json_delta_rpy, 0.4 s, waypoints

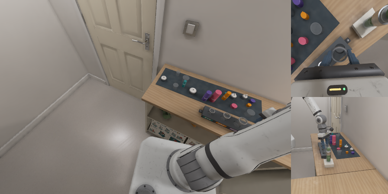R 353 -399 957, 9 -12 -99, -81 -59 0, 50. Base. Camera -6 165 1569, 55 13 -83, 22 -98 0

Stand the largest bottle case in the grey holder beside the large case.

{"arm": {"position": {"x": 0.0, "y": 0.0, "z": -4.4}, "rotation": {"roll": -0.1, "pitch": -0.1, "yaw": 0.0}, "grip": 0.40}}
